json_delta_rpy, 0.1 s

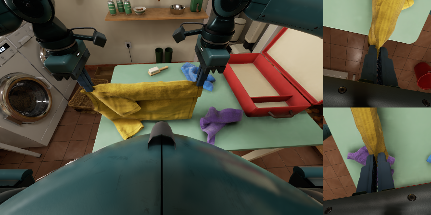R 397 -122 230, 0 1 -100, 100 6 0, 4. L 376 227 226, -1 0 -100, -100 -6 1, 4. Base. Head 0 54. Camera 102 0 497, 58 0 -81, 0 -100 0

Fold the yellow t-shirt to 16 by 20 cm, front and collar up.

{"right": {"position": {"x": 8.4, "y": 0.4, "z": -7.1}}, "left": {"position": {"x": 8.0, "y": 0.9, "z": -7.3}}}
